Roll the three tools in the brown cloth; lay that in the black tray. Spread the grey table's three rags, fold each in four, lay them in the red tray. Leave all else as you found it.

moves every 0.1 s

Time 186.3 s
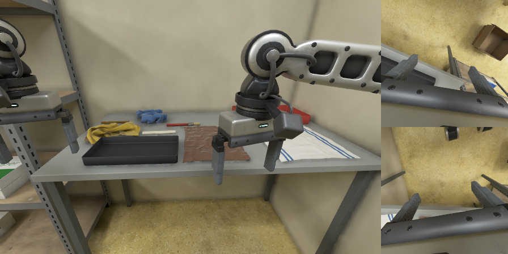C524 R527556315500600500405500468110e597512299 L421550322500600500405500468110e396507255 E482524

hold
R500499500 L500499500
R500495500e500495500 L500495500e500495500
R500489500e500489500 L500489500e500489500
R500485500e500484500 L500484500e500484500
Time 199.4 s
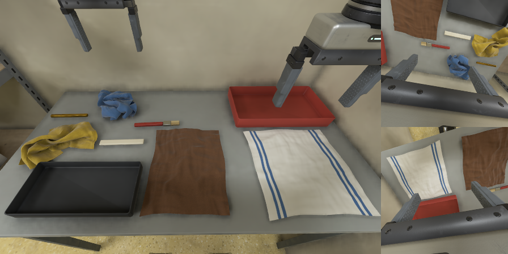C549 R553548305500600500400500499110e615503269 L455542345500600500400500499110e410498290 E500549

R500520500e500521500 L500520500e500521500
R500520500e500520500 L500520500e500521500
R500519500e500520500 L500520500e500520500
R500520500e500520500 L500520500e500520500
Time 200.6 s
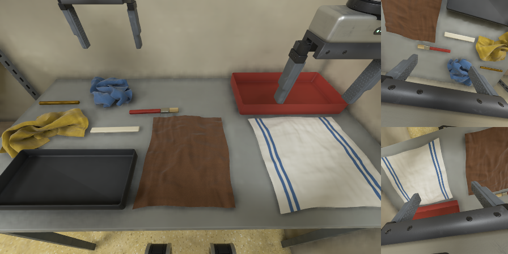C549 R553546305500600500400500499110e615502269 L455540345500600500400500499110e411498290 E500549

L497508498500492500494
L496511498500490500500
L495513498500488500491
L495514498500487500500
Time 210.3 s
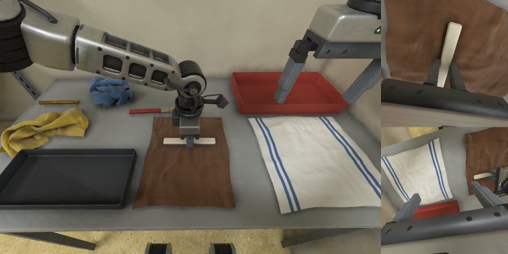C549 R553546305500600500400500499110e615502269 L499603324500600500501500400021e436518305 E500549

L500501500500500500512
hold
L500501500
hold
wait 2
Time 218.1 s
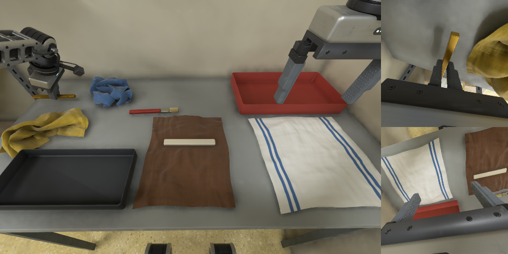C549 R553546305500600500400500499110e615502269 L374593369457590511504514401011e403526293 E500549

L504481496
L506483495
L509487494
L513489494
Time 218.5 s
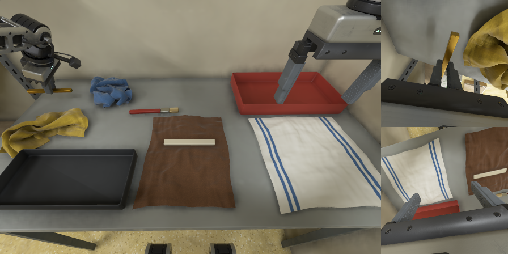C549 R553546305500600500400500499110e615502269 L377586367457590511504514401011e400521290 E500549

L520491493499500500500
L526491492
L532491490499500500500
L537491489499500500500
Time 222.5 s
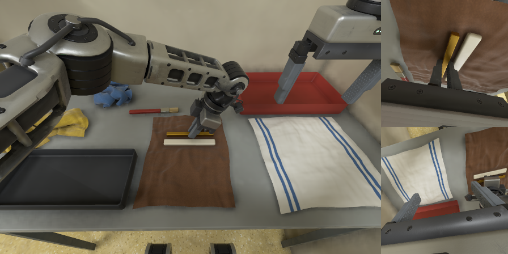C549 R553546305500600500400500499110e615502269 L500602331458591500501500400011e461526304 E500549

L500500501500500500510
L500500501500500500506
hold
hold
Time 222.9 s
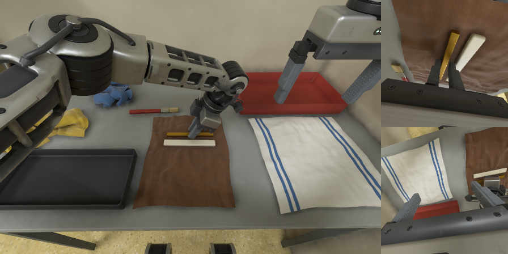C549 R553546305500600500400500499110e615502269 L500602331458591500501500400018e461526304 E500549

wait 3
L500495501
L501489501500500499500
L502484501500500498500
L502483500500500498500
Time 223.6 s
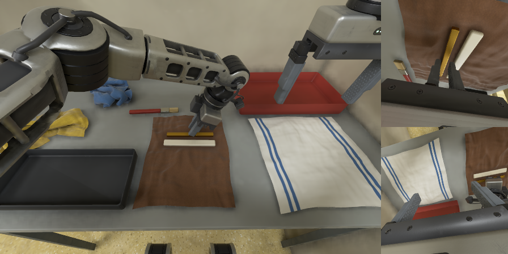C549 R553546305500600500400500499110e615502269 L500598331459591500501500400018e460524304 E500549

L502485500500500497500
L500489501500500497500
L497493504500499496500
L494497506500499495504
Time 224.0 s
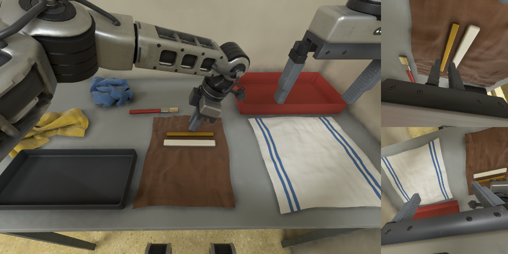C549 R553546305500600500400500499110e615502269 L500593332464593500501500400018e457521305 E500549

L488499511500499494500
L482499515500499494506
L477499519500499493500
L474499522500499492504
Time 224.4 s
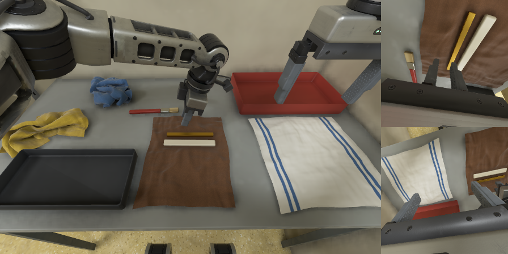C549 R553546305500600500400500499110e615502269 L493592338473596499503500400025e447520306 E500549

L471499524501499491500
L470499524501499491504
L470499524500499492500
L472500523500498492500
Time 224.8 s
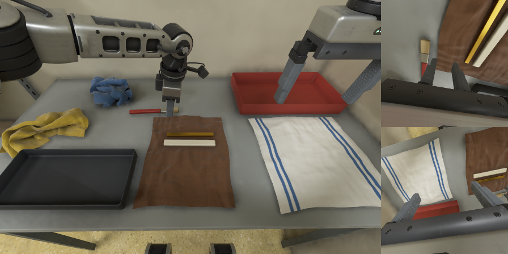C549 R553546305500600500400500499110e615502269 L481592348485599500504500400033e434521305 E500549

L474500521500499493500
L477500519500499494503
L482500515501499495500
L487500510501499496500
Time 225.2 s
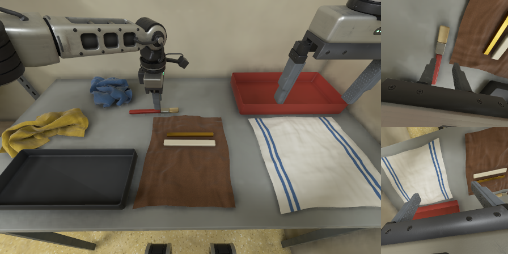C549 R553546305500600500400500499110e615502269 L471592356495600500506500400036e426523304 E500549

L492503506500500497500
L495507504500500498500
L496513503500500498500
L497516502
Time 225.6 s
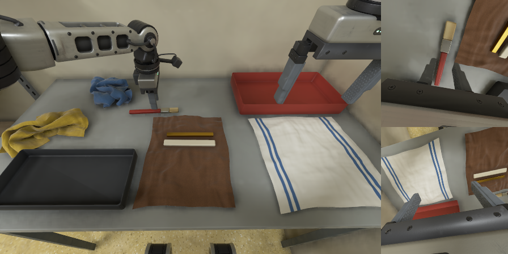C549 R553546305500600500400500499110e615502269 L468595358498600500506500400036e424526303 E500549

L498519502500500499500
L498519502
L498517501500500499500
L498513501
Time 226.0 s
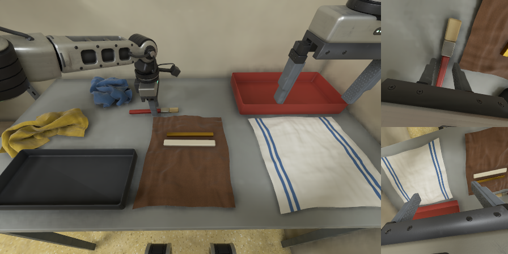C549 R553546305500600500400500499110e615502269 L468602359500600500506500400036e425530303 E500549

L499507501
hold
hold
hold
L500500500500500500494
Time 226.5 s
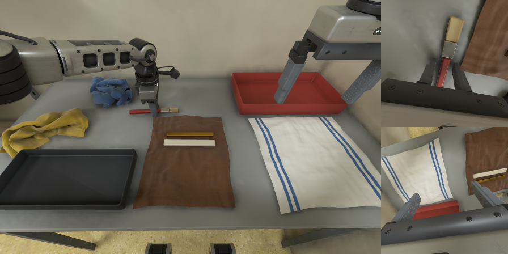C549 R553546305500600500400500499110e615502269 L467604359500600500506500400036e425531304 E500549

hold
L500500500500500500494
hold
L500500500500500500494
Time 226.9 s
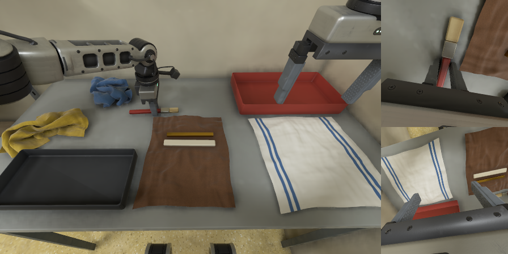C549 R553546305500600500400500499110e615502269 L467604359500600500506500400024e425531304 E500549

hold
L500500500500500500494
hold
L500500500500500500495
hold
L500500500500500500495
L500500500500500500504
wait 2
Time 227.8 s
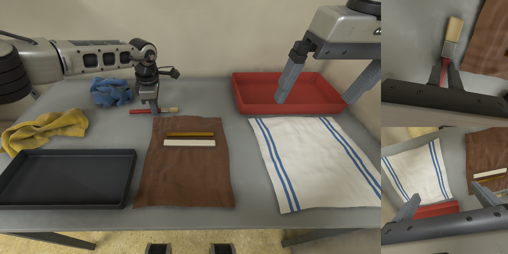C549 R553546305500600500400500499110e615502269 L467604359500600500506500400015e425531304 E500549

L501494499
L501487498
L502482498
L502482498
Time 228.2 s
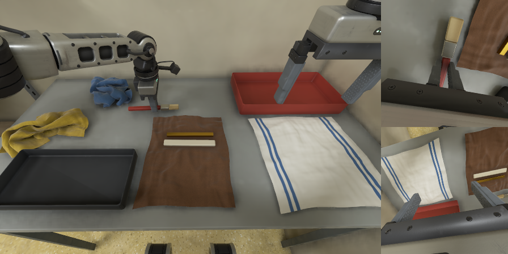C549 R553546305500600500400500499110e615502269 L468599358500600500506500400015e424529303 E500549

L503483497
L503487496
L506491494
L510495490500501500500
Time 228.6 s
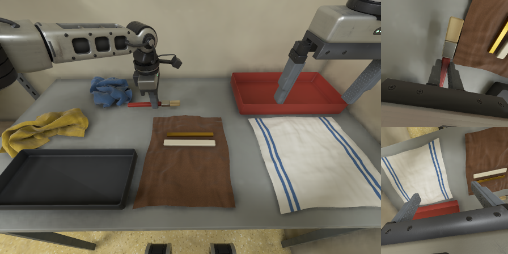C549 R553546305500600500400500499110e615502269 L470594356500600500506500400015e423526303 E500549

L514497485
L518497481500501500500
L522497477
L525498475500501500500
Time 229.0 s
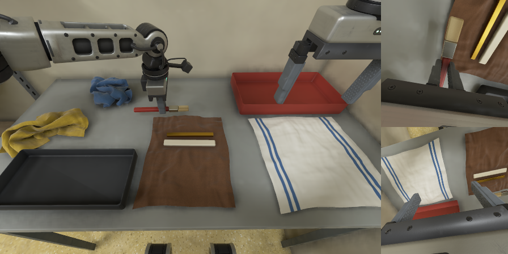C549 R553546305500600500400500499110e615502269 L478593348500600500505500400015e423524303 E500549

L526498473500502500500
L527498472
L527499472499501499500
L525499473499501499500
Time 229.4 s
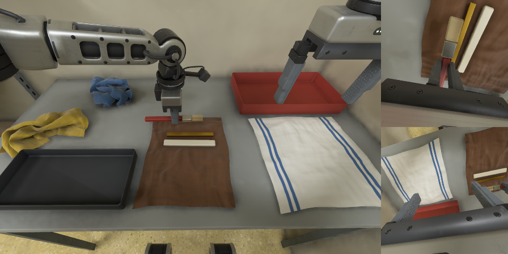C549 R553546305500600500400500499110e615502269 L489592336500600500503500400015e426522304 E500549

L523499475
L520499479500501500500
L515499484
L511500489
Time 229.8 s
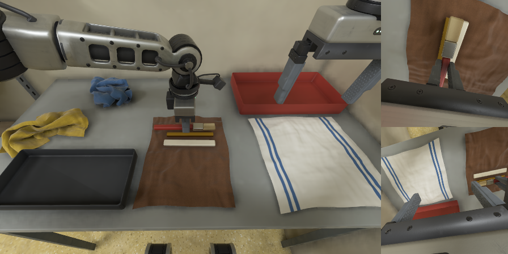C549 R553546305500600500400500499110e615502269 L497592328500600500501500400015e430522304 E500549

L507502493e506498501
L504505496e506498501
L503508497e504502501
L503511497
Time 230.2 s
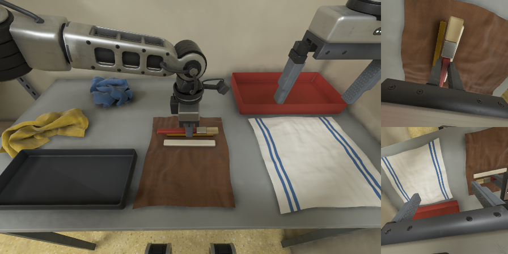C549 R553546305500600500400500499110e615502269 L499594326500600500501500400015e432521305 E500549

L502513498
L501513499
L501512499
L501510499
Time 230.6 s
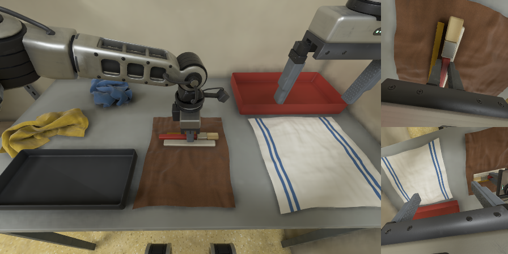C549 R553546305500600500400500499110e615502269 L500600325500600500501500400015e433524305 E500549

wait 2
L500500500
hold
L500500500500501500506
hold
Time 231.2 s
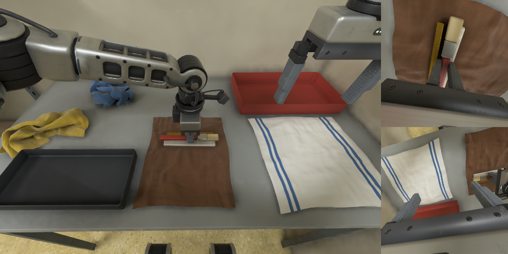C549 R553546305500600500400500499110e615502269 L500600325500600500501500400015e433525305 E500549

L500500500500500500510
L500500500500500500509
hold
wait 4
R499503503500505500494 L500497500
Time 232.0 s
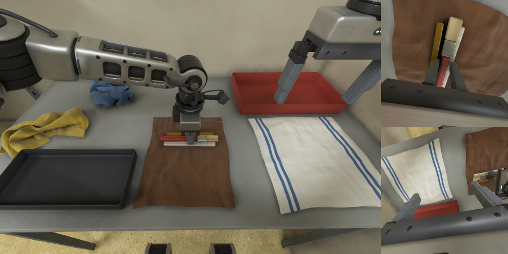C549 R553546305500600500400500499110e615502269 L500600325500600500501500400024e433525305 E500549

R498506507500510501486 L499493500
R497508510500514501500 L499490501
R496509511500516501491 L499488501
R495510513500518501500 L499488501
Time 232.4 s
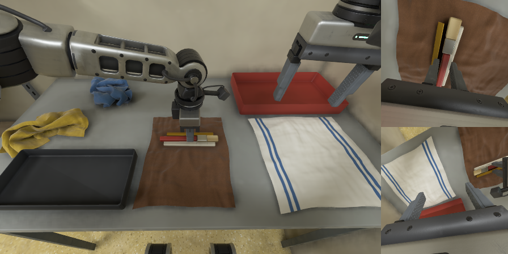C549 R552549309499600500402499518087e614503271 L499597325500600500501500400024e432523305 E500549

R495511514500519502493 L498488502
R495512514499518502500 L498490502
R495512514499517501494e494498507 L498491502500499500503
R494513514500517501500 L496493503
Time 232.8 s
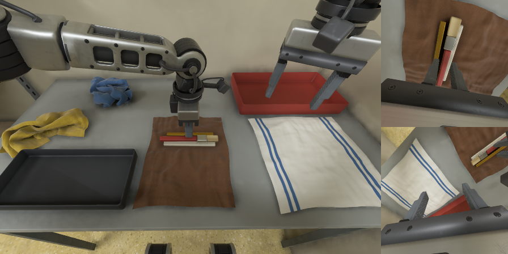C549 R550554315497600499410497543074e611503275 L499592326500600500501500400027e431521305 E500549

R493513515500516501494 L494494505
R492515516500515502500 L492495507500500499500
R490515518500515502494 L489495509500500498503
R489516519499515502500 L487495511500500498500
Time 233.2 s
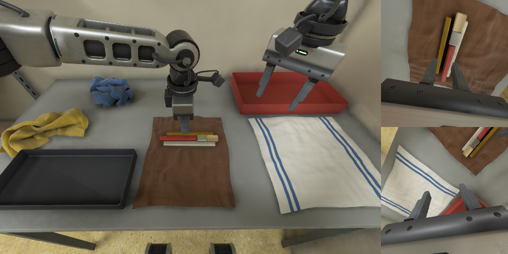C549 R547560322494600500423496563062e608504279 L495590329502600500501500400030e428520304 E500549

R488517519499515502495 L485496512500500498500
R487518519499515502500 L484497513500500497500
R487518518499514502495 L484497513500500497504
R486518518499514502500 L483496514500500497500
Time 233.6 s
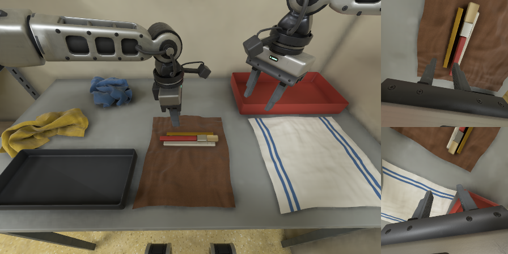C549 R541568330492600499438495579052e602506286 L489588334506600500501500400034e422521302 E500549

R486518518499514502496e485503514 L484497514500500497500
R486517517499513501500 L485498513500500497500
R487517516499513501497 L486499512500500497500
R487517514499512502500 L488499511500500497500
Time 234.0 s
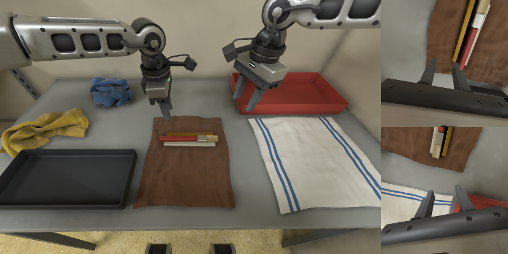C549 R535575337490599499455496589045e595508292 L482587340510599500501500400034e417522300 E500549

R488517513499512502500 L491499510
R488517511499512502500 L493501508500500498500
R488517510499511502495 L494503508
R487517510499511502500 L494506508500500498500
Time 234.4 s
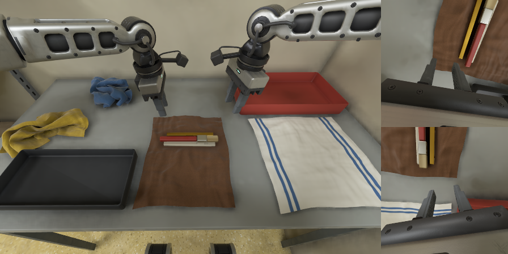C549 R530583342487599499472497596040e590512296 L479588344513599500501500400034e415523300 E500549

R487518509499511501500 L496508507
R487518508499511501500 L496510506500500498500
R487517508499510502497 L497511506
R488516508499509502500 L496511506501500499500
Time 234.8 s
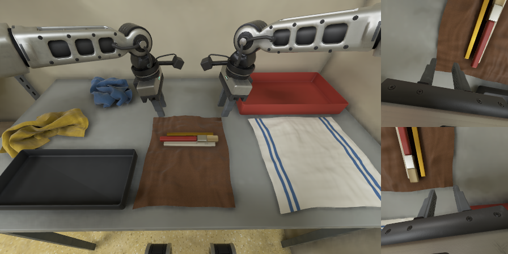C549 R524590346485599500487498599037e585516300 L477592347516599500501500400034e414526300 E500549

R489514507499508501500 L497511505501500499500
R491512505499507501500 L497509505500500499500
R492509504499506501500 L498507504500500499500
R496505502
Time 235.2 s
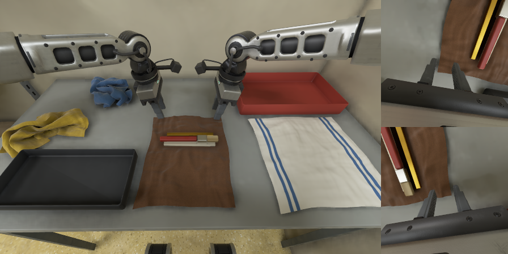C549 R520596348483599500498500600037e581520302 L476596348517598500501500400034e414529300 E500549

hold
R500500500
hold
R500501500 L500501500
R500504500500500499500 L500504500500500501500
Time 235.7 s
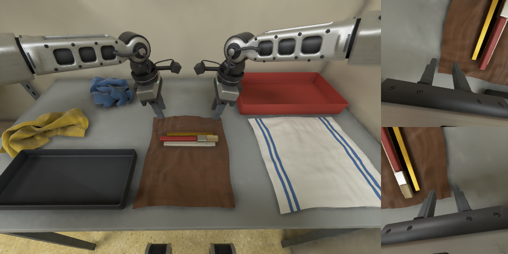C549 R520596348483599500499500600037e580520302 L476596349517598501501500400034e414529300 E500549

R500507500500500498500 L500507500500500502500
R500510500500500497500 L500510500500500503500
R500512500500500497500 L500512500500500503500
R500513499500500497500 L500513499500500503500
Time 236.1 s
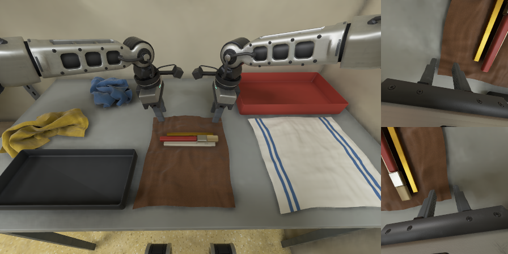C549 R520600348486599500499500600037e578521303 L476600349514599501501500400034e416530301 E500549

R500512499500500497500e493501502 L500513499500500503500
R500511500500500497500 L500511499500500503500
R500509500500500497500 L500509500500500503500
R500505500
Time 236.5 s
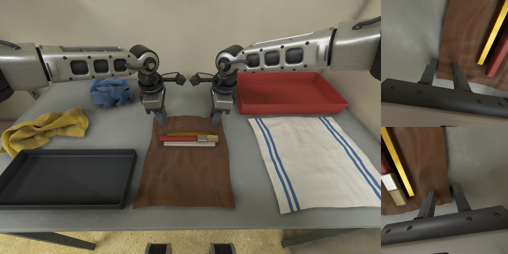C549 R520604348491600500499500600037e575522304 L476604348510600501501500400034e418531302 E500549

hold
hold
R500504498500500500492 L500503499500500500495
R500503496500500500485 L500502497500500500488
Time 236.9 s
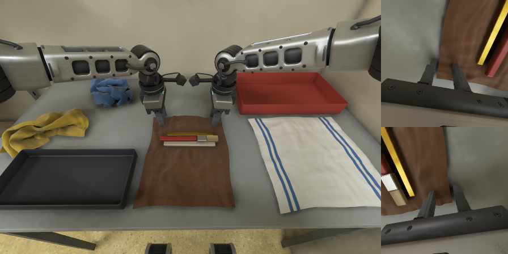C549 R520604348491600500499500600025e575522304 L476604348509600500501500400023e419531302 E500549

R501503495 L500502496
R501503496500500500490 L499502496500500500490
R501503495500500500490 L499502495500500500490
R501503495500500500497 L499502496500500500496
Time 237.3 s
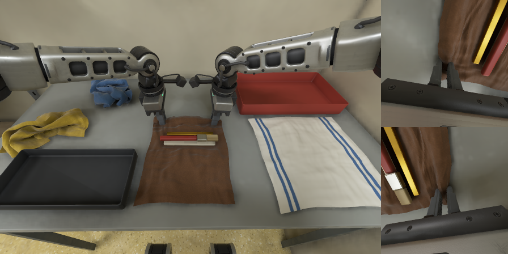C549 R520604346491600500499500600009e576521304 L476604346509600501501501400007e418531301 E500549

R501503495 L500502496
R501503495 L500502495499500500495
R501503495 L499502495
R501503495 L499502495e499496500
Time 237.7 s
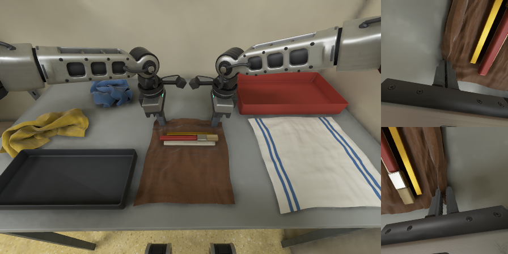C549 R520604344491600500499500600009e577521304 L476604345509600500501500400002e417531301 E500549

hold
hold
R501503498500500500495
hold
